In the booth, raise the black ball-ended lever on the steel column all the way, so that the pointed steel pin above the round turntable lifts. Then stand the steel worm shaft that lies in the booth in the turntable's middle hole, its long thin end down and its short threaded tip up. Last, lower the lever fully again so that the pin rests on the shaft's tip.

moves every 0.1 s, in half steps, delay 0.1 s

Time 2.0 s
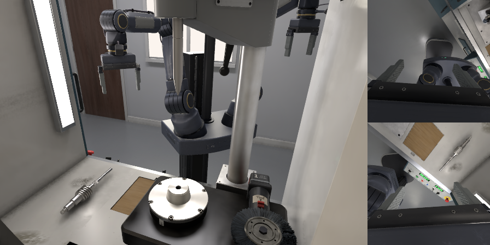C524 R440557453500600500409500458110e480501520 L610528485500600500409500458110e580498551

hold
R496504498 L495500497498500499500
R492512494500502500496 L484500487494500499493
R481528484 L465498471486502497500
R469546473500504500496 L445496454476502495494
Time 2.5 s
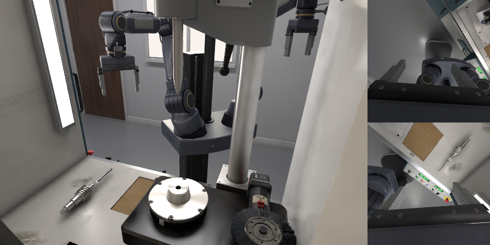C524 R439558452500600500409500459106e480501519 L608528483501600497409499458103e580498552

R458560463500506500500 L428496439470504494500
R452570458500508500496 L417496429465504494495
R449576454500508500500 L412496425463504493500
R445582450499508502496 L407494422460504491493
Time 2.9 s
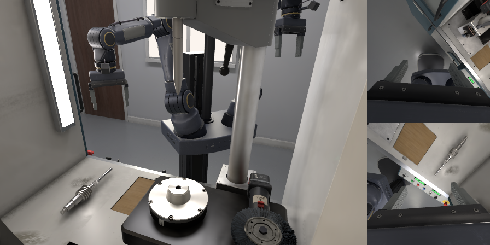C524 R430571444500600500407500463098e475500509 L593527470505597476408495461092e572499554

R442582451499508502500 L407492422460504491500
R445578453497506501496 L409492423462504492494
R447578453498506499500 L409490423461504494500
R446580451499508502500 L405490421459504493500
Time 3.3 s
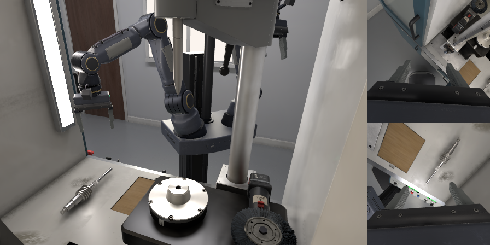C524 R418589434500600500405500468090e467502492 L573526454510586450406491466079e561502556

R460560464499506502500 L427492441468504493500
R481526484 L465496471484502496500e492504503
R498502499497502501497 L496496496494500499494e526490506
R493512492499504502500 L483496485489502499500e514494503
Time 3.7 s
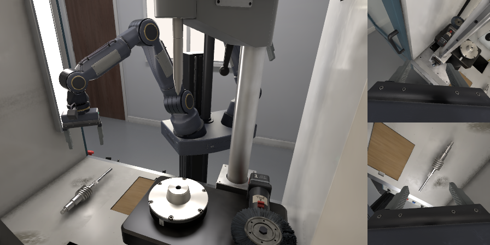C524 R411599427500600500404501471087e460507479 L560525443512576436406489469073e552505556

R472544475500506500500 L442494455475504496500
R466552470500506500500 L434494449474502494500e465514489
R481526484 L466496474e504498496
L499496497e538484499
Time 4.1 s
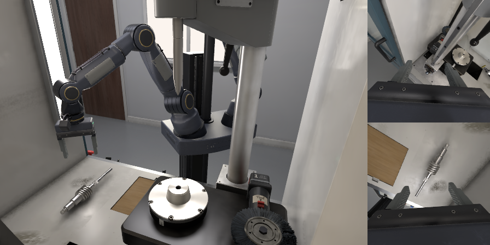C524 R406607423500600500403500474087e457511472 L550524436513566426405488472073e550505555

Le548482497
R497510496500504500497 L484496487491502500494e520494492
R483534485500514500497 L444492456476504495500e466510483
R479538485500516500500 L434494449474504494500e453514481
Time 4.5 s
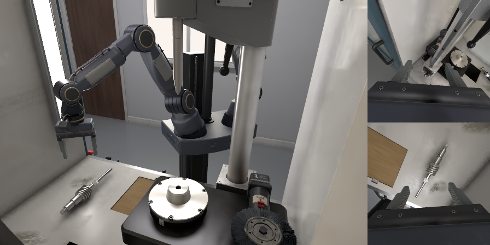C524 R406608422500600500403500476087e456512471 L549524434513563423405486473073e557503555

R488522492500510500500 L461496471e490502484
R500502500 Le531488491
Le547482490
Le545484487
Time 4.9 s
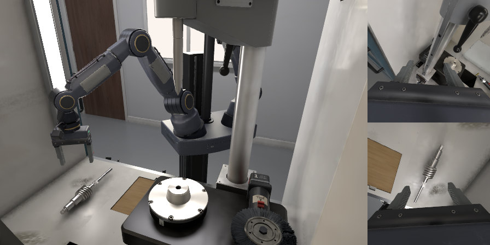C524 R404612421500600500401500483084e454515467 L542523428513555417404486476067e555503552

R500502500500502500500 L493498496496500498494e532488485
R498510499500514500500 L462494472484500496500e484502479
R497518501500524500500 L435492452473502496500e437518475
R499516502500520500500 L444496461478504496500e452516476
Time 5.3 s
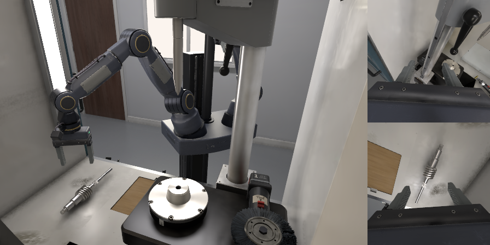C524 R404613420500600500401500489084e454515466 L537522424514549414404486477061e560501548

L479496485490502497500e499500484
Le530490486
L505496503499500502494e532490485
R499506502500510500500 L484496487492500498500e506498479
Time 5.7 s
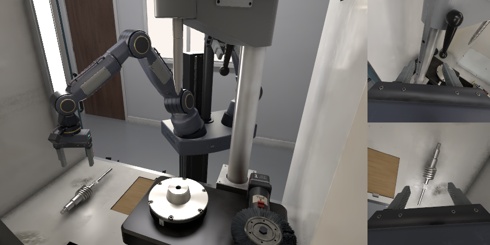C524 R403615420500600500400500495084e453516465 L532522421513542410403486479061e556502545

R499520502500524500500 L454492466482502496500e463512475
R499536502500534500500 L444494461479504494500e445520475
R502546501500536500500 L457494470482502496500e461516480
R504548502500534500500 L479494487489502499500e484508487
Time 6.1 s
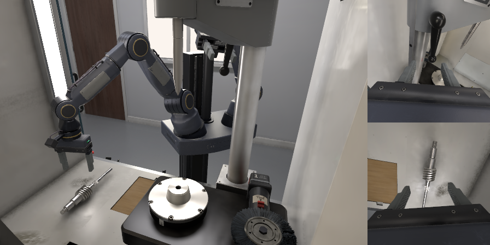C524 R403621420500600500401500513084e453518463 L523521414513532406403487482055e552504540

R504552502500530500500 Le494502495
R501546503499524502500
R498530504499514502500
R501514503500508500500
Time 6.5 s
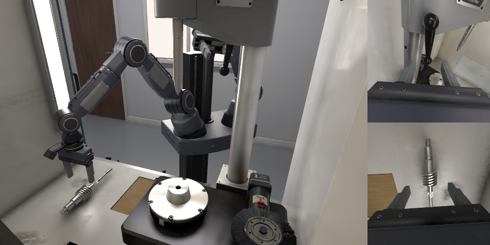C524 R403631420500600500405500532084e451522458 L522521413513529405402486483055e550504538

hold
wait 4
R503496504 L504498504
hold
hold
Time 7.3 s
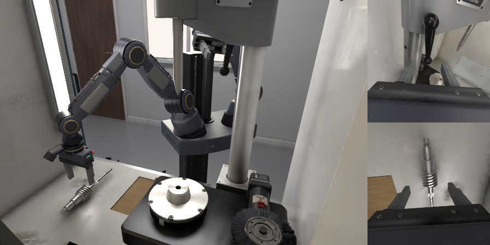C524 R403632420500600501406500534084e451523458 L522521413513529405402486483055e550504539

hold
R501500503
R501506503 L503504495
R501516503 L504512484500498500500e496504480
R500530500 L506522470e491508469
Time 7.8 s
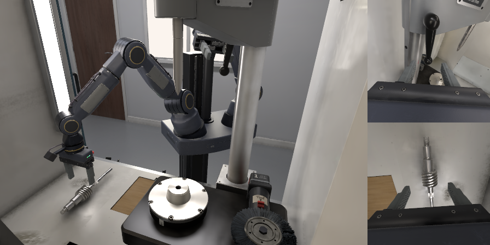C524 R403632421500600500406500534084e450523457 L522521413513529405402486483055e550504538

R498542499 L508528457e485512463
R498550499 L509526451e480514459
R499552502 L510520453e479516461
R499546502 L507512468e484514470
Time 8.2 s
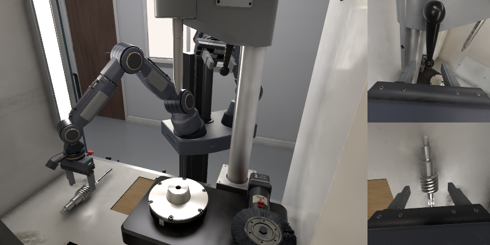C524 R403641420500600501406500534084e448528454 L523526404514529405403486482055e548507531

R499540502 L505506480e490510479
R502528501 L504502493e495504488
R504518502 Le498502495
R501506503
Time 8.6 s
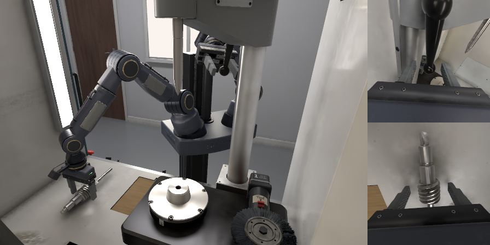C524 R403650420500600501406500534084e445533451 L524528398514529405403486482055e546508527

hold
hold
R501498503498500499460 L501498503500498500460
R501498503498500499460 L501498503500498500460
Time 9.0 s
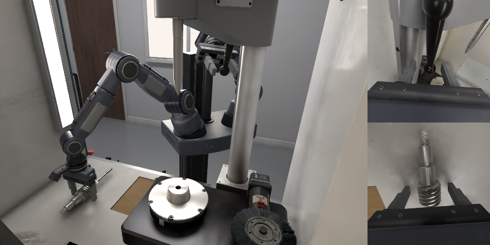C524 R403651420500600501406500534084e445534451 L524528398514529405403486482055e546508527

R501498503499500502460 L500498504498500499460
R501498503499500502460
R501498503500500500460
R501498503500502500460 L501498503499500502460
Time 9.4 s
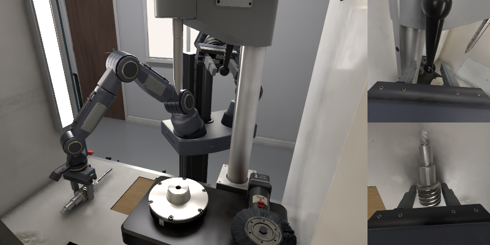C524 R403651420500600500406500534049e445533451 L524528398514528405403487481045e545509527

R502498501500500500490 L501498503499500502469
R502498501500500500490
R502496501500500500490 L504498504502500501500
R502488501 L506498505504500497500
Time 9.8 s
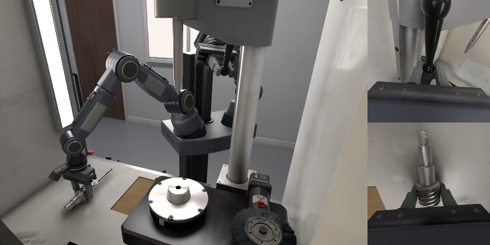C524 R403651420500600500406500534047e445533451 L524528398514528405403486482026e545509527

R502474501 L512500508506500492500
R501448503500496500500 L520500514511500483500e502498501
R501428503500490500500 L530500520514498476500e500498504
R501416503500480500500 L535500524517498470500e500498504
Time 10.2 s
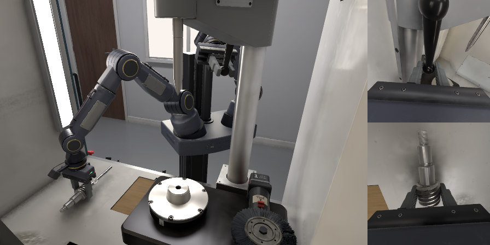C524 R403647420500600500406500534047e446531452 L524528399514532406402491482026e547508527

R501422503500474500500 L537498525517498470500e500500504
R501430503497466501500 L538496526517498470500e498500504
R503442504498464499500 L538494526519498471500e495502502
R500448504500462500500 L537492525519498471500e493502501
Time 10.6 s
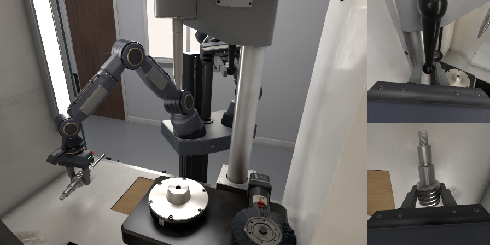C524 R403633420500600500401500516047e450523459 L529529402521539410402513482026e547508528

R502456501500462500500 L535490524517498470500
R504456500497462501500 L535486524517498470500
R508456497495464497500 L537484525515498470500
R521452490488470492500 L537480525512500468500
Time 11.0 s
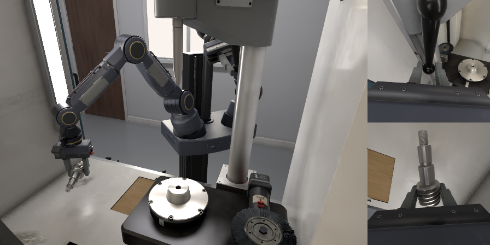C524 R403624420500600500401500488047e451519463 L535528405530545416407535486026e547507528

R531446482481476488500 L537476525511504465500
R544442475477482484500 L537474525509506464500
R551440470474484480500 L535470524506508465500
R554440469472486479500 L532468521505508467500e498498517
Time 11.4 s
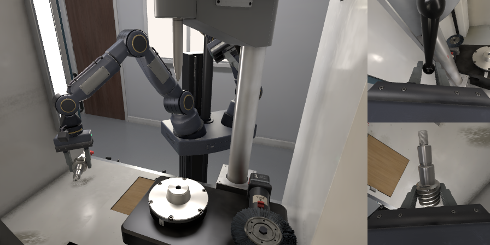C524 R407616417507599491404504471047e452515469 L539525408537545418416553492026e548507530

R556436468470488479500 L532466521507508468500e499498515
R557434466470488476500 L530462520508510466500e499498515
R557434466470486476500 L527460518508512466500
R558432464469486478500 L523462516507512468500
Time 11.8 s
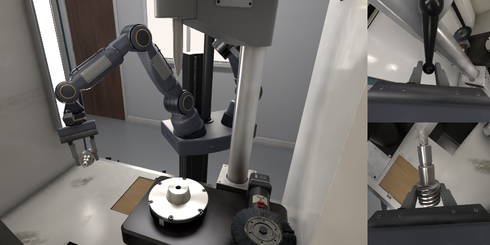C524 R420603408526592471410512458047e454512475 L544520411541540418433574503026e549506533

R556434468470486479500 L518464513507510472500
R555436467471486477500 L515470510507510477500
R548438471473486478500 L510476507505508480500
R551438470471486477500 L506486505504506488500
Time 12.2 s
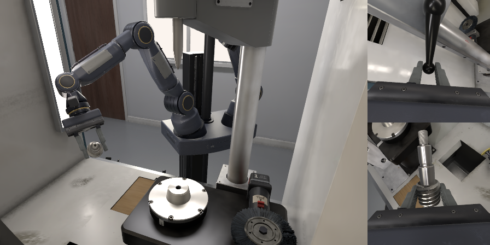C524 R432590401544579456417516446047e455510478 L548513414541537417450586513026e552504535

R555434470470486479500 L504492504501504494500
R556432468470486476500 L504494504500502496500
R555430470470486476500
R555432471470486476500
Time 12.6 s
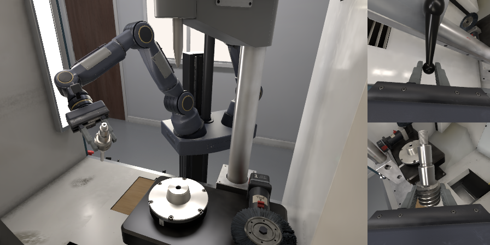C524 R443578393560560447426516435047e455510478 L548511414541536416456588516026e553504535

R556430472469486478500
R555430474470486479500
R554430473471486477500
R553432475471486477500
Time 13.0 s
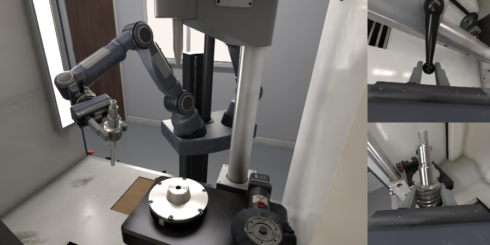C524 R454565387573537443436512424047e454510477 L548511414541536416456588516026e553504535

R550434476470488479500
R549436478470488479500
R547440479474488480500
R530458488482492487500
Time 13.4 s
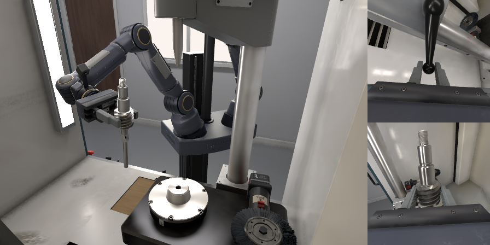C524 R464552381583514445444505417047e453512475 L548511414541536416456588516026e553504535

L504494504
R502494505
hold
hold
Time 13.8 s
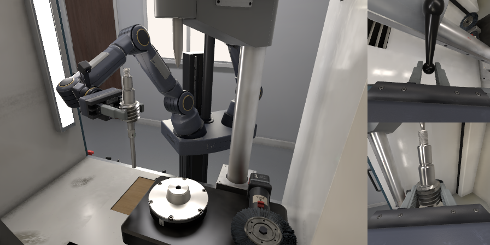C524 R468547379585505448448502415047e452513473 L548511414541536416456588516026e553504535

hold
R510494498
R520492492499498497500
R538490483497498496500
R550490476
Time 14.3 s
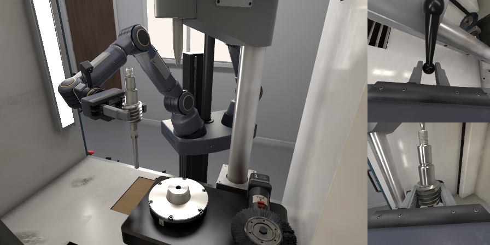C524 R470547378585504448448502415047e452513473 L548511414541536416456588516026e553504535

R570488468495498497500
R578486461496498496500
R574488463e497512479
R563490469496500498500
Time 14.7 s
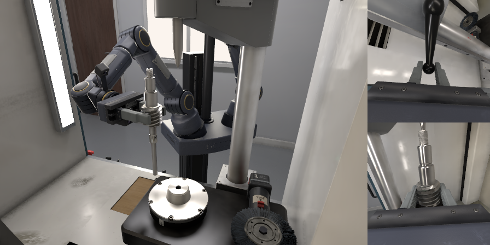C524 R484546369586501449449501414047e453514469 L548511414541536416456588516026e553504535

R547492479
R537492485
R522492491
R513494496
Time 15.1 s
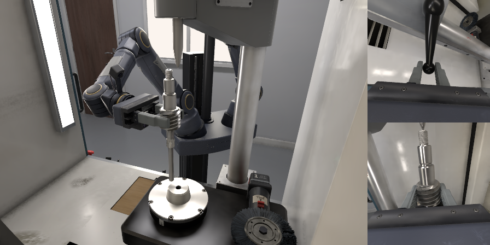C524 R494545364586500449449500414047e453516466 L548511414541536416456588516026e553504535

hold
R504494504
hold
hold
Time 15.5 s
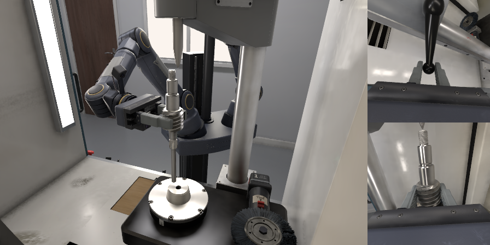C524 R495545363586500449449500414047e453516466 L548511414541536416456588516026e553504535

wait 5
R509494500
R513496496
R514498494
R512500495
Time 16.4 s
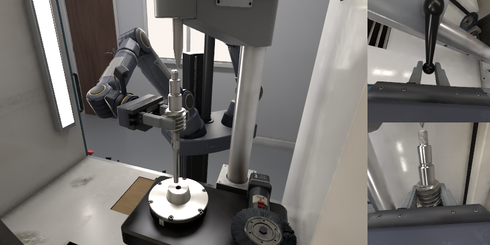C524 R496546362586500449449500414047e453516465 L548511414541536416456588516026e553504535

R507502499
R505502503
R503502504
R503502504
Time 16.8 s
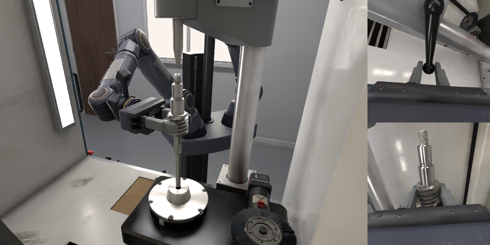C524 R497547361586500449449500414047e453517464 L548511414541536416456588516026e553504535

R503502504
R500502504
R500504504
R503504504
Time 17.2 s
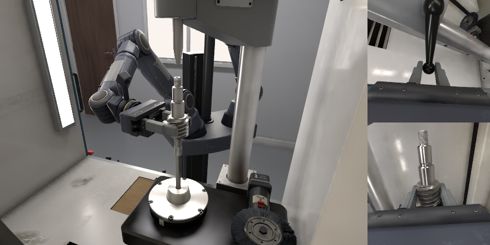C524 R497549361586500449449500414047e453518463 L548511414541536416456588516026e553504535

R503502504
hold
hold
hold
R503502504
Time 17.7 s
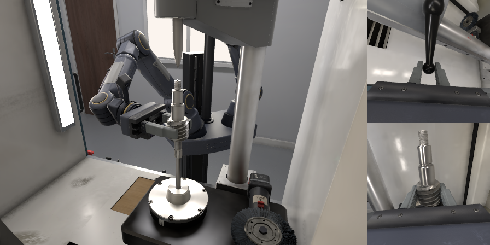C524 R497550361586500449449500414047e453518463 L548511414541536416456588516026e553504535

R503512504
R500518504
R500516504
R502514505
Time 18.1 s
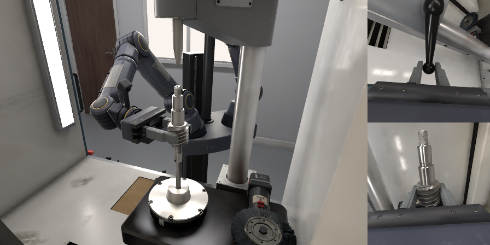C524 R497554361586500449449500414047e452519462 L548511414541536416456588516026e553504535

R503510504
R501506503
R501504503500500500528
R502500505
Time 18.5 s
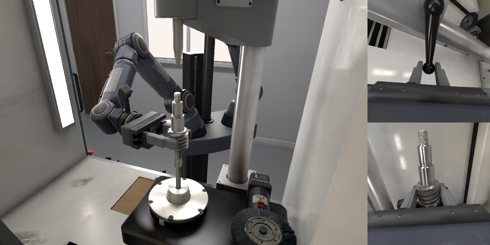C524 R497557361586500449449500414047e451520461 L548511414541536416456588516026e553504535

hold
hold
hold
R501500503
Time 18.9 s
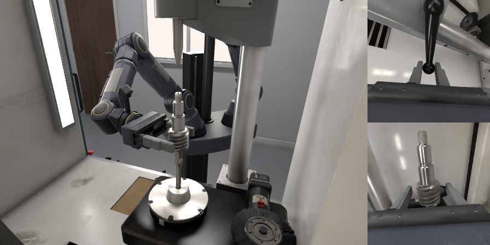C524 R497557361586500449449500414075e451520461 L548511414541536416456588516026e553504535

hold
R495498506 L503498504498498504500
R488496510 L501504503496496509500
R479496516 L496516498491490518500
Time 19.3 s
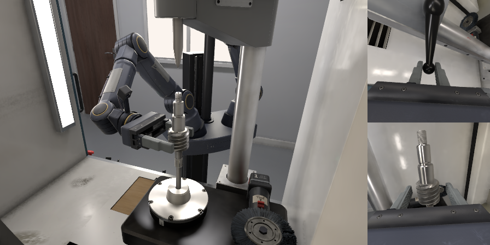C524 R497557362586500449449500414075e451520461 L548511414541536416455588516026e553504535

R469494522 L491528496489486526500
R451490531 L487534494488484532500e481510488
R439482537 L484536492489486535500e490508484
R435476541 L482534491490486533500e492506480
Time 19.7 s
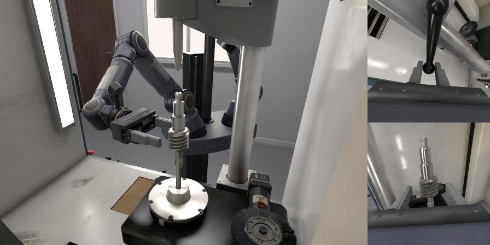C524 R488556366586500449449500414075e450519464 L546516413542537417438578504026e550505534

R437476540 L481530488492488534500e493506479
R444476537 L481526488492488534500e492506480
R453478532 L481520488492490534500
R468482524 L483516489493492532500
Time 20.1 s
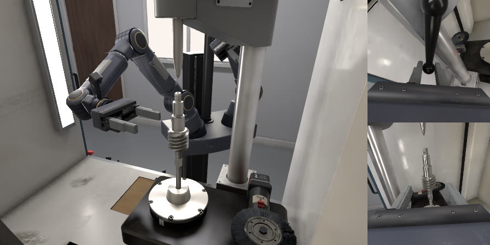C524 R476551374586500449449500414075e450516469 L541523410539543418420560493026e548507531

R478488518 L482514491490492533500
R493492510 L483510489488494532500
L483508489485496530500e499502493
L485504490484496528500e502500496
